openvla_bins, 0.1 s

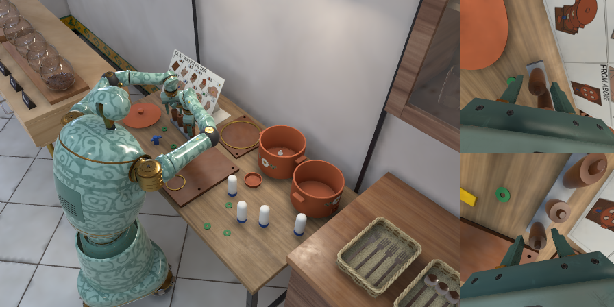R -199 -123 2003, 1 70 72, 16 -71 69, 56. L -303 -228 2104, 1 70 72, 99 -8 7, 56. Base. Camera 1429, -1 -70 -72

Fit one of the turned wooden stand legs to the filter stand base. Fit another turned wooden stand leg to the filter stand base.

128 128 128 128 128 128 129 128 128 128 128 128 128 131 128 128 128
